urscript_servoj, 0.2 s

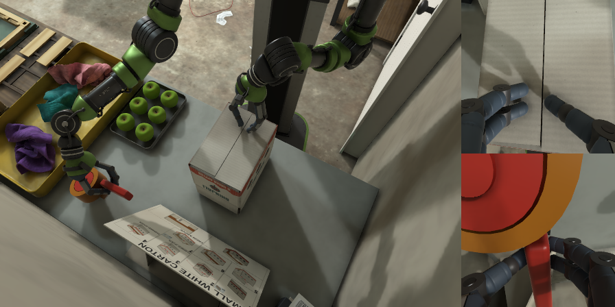R joints 33 31 50 -131 56 -23, 653 -419 104, 15 56 -81, -96 26 1, 15, tips 0 -16 145, 12 17 146, -12 17 146. L joints -38 -4 128 22 -91 108, 408 -41 249, 45 1 -89, -27 -95 -15, 17, tips 0 16 144, 12 -19 146, -12 -18 145. Torso joints 754. Base. Camera 890 47 1062, -42 -12 -90, -25 97 -1
servoj([0.5756, 0.5460, 0.8759, -2.2943, 0.9741, -0.4081]) # right
rq_move(224) # right
set_thumb([0.000, -0.016, 0.145]) # right
set_index([0.012, 0.017, 0.146]) # right
set_middle([-0.012, 0.017, 0.146]) # right
servoj([-0.6719, -0.0780, 2.2420, 0.3779, -1.5845, 1.8897]) # left
rq_move(220) # left
set_thumb([0.000, 0.016, 0.144]) # left
set_index([0.012, -0.019, 0.146]) # left
set_middle([-0.012, -0.018, 0.145]) # left
set_torso([0.754])
set_base([0.000, 0.000, 0.0000])

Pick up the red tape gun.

servoj([0.6419, 0.5439, 0.8850, -2.0782, 1.1054, -0.3927]) # right
rq_move(253) # right
set_thumb([0.000, 0.015, 0.127]) # right
set_index([0.012, -0.009, 0.135]) # right
set_middle([-0.012, -0.007, 0.135]) # right
servoj([-0.6682, -0.0811, 2.2323, 0.3812, -1.5771, 1.8845]) # left
rq_move(209) # left
set_thumb([0.000, 0.020, 0.145]) # left
set_middle([-0.012, -0.019, 0.146]) # left
set_base([0.000, 0.000, -0.0001])
